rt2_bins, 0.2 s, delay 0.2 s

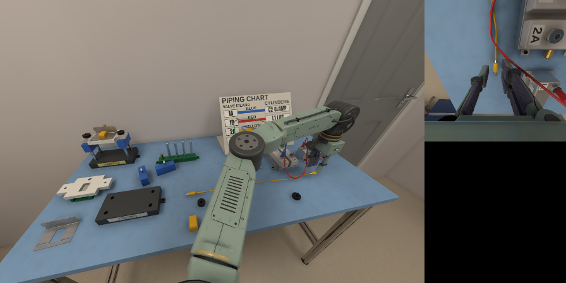R 539 -582 57, -1 -9 -100, 100 -10 0, 26. Base. Camera 241 -25 488, 79 -24 -57, -29 -96 0

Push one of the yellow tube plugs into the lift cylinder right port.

0 129 128 118 129 129 127 220 128 128 128
